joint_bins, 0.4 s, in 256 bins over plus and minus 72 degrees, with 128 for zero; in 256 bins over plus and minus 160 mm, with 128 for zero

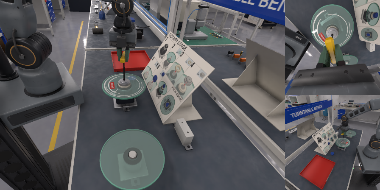R joints 31 0 122 0 58 -81, 350 -178 238, 0 -1 -100, 76 -65 0, 17. Torso joints 557. Base. Camera 51 -678 511, 50 60 -63, 80 -60 6

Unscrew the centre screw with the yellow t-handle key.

128 129 127 128 128 49 0 128 128 128 128
